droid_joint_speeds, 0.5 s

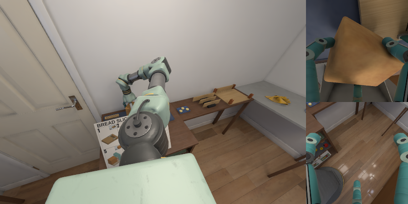R joints 92 48 -73 140 -131 79 -41, 434 -61 410, 48 56 -67, 54 -80 -28, 142, tips 0 -82 147, 71 41 147, -71 41 147. L joints 104 67 106 89 -72 -85 86, -15 687 148, 14 -7 -99, 82 57 8, 98, tips 0 61 147, 49 -25 147, -49 -25 147. Torso joints 505. Base. Head 80 40. Camera 39 87 710, 13 75 -65, 98 -17 0

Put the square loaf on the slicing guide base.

[0.00, 0.00, 0.00, 0.00, 0.00, 0.00, 0.00, 0.00, 0.000, 0.000, 0.000, 0.000, 0.000, 0.000, 0.000, 0.000, 0.000, 0.01, -0.05, 0.13, -0.09, 0.02, 0.15, 0.75, 0.42, 0.000, 0.000, 0.000, 0.000, 0.000, 0.000, 0.000, 0.000, 0.000, -0.001, 0.000, 0.000, 0.000, 0.00, 0.00]
